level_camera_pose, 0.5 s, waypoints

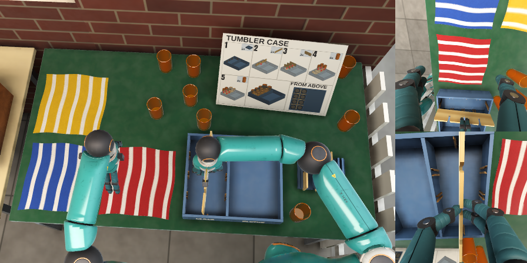R 19 1329 338, 0 100 0, -100 0 5, 0, tips 0 -8 145, 12 9 146, -12 8 146. L -263 1233 324, -1 100 0, 5 0 100, 126, tips 0 75 145, 12 -74 147, -12 -74 147. Base. Camera 1461, -1 94 34, 100 1 0
R505832335500600500400500505000t500500500i500500500m500500500 L434808331499600500505500600126t500500500i500500500m500500500 B500500500

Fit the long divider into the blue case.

R505835335493600498400493499000t500520488i500482491m500485493
